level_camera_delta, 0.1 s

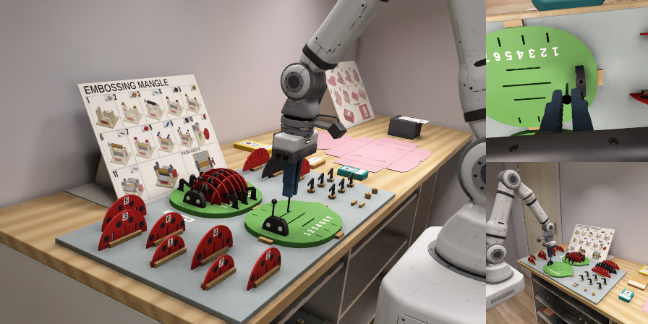R 130 345 1001, 1 100 1, -53 1 -85, 10. Base. Camera 459, 3 28 96, 100 -10 0

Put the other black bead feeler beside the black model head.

R493503493500500500490 B500500500
